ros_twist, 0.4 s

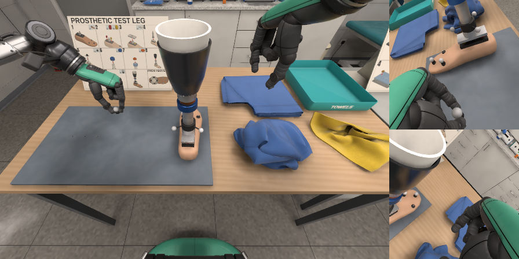R 418 -129 1106, -1 0 -100, 97 26 -1, 24, tips 15 20 124, 15 74 125, 6 44 74, -10 40 66, -22 39 59. L 505 242 933, -21 -4 -98, -23 97 1, 2, tips 15 -34 124, 16 -58 126, 7 -45 64, -10 -42 57, -22 -41 52. Base. Head 0 42. Camera 147 0 1267, 64 0 -77, 0 -100 0

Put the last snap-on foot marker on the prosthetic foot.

right_twist: {linear: {x: 0.000, y: 0.000, z: 0.000}, angular: {x: 0.00, y: 0.00, z: 0.00}}
right_gripper: {position: 0.025}
right_thumb: {thumb_x: 0.000, thumb_y: 0.000, thumb_z: 0.000}
right_index: {index_x: 0.000, index_y: 0.000, index_z: 0.000}
right_middle: {middle_x: 0.000, middle_y: 0.000, middle_z: 0.000}
right_ring: {ring_x: 0.000, ring_y: 0.000, ring_z: 0.000}
right_little: {little_x: 0.000, little_y: 0.000, little_z: 0.000}
left_twist: {linear: {x: 0.049, y: -0.237, z: -0.018}, angular: {x: 0.00, y: -0.01, z: -0.23}}
left_gripper: {position: 0.000}
left_thumb: {thumb_x: 0.000, thumb_y: 0.000, thumb_z: 0.000}
left_index: {index_x: 0.000, index_y: 0.000, index_z: 0.000}
left_middle: {middle_x: 0.000, middle_y: 0.000, middle_z: 0.000}
left_ring: {ring_x: 0.000, ring_y: 0.000, ring_z: 0.000}
left_little: {little_x: 0.000, little_y: 0.000, little_z: 0.000}
cmd_vel: {linear: {x: 0.000, y: 0.000}, angular: {z: 0.000}}
head: {pan: 0.00, tilt: 0.00}
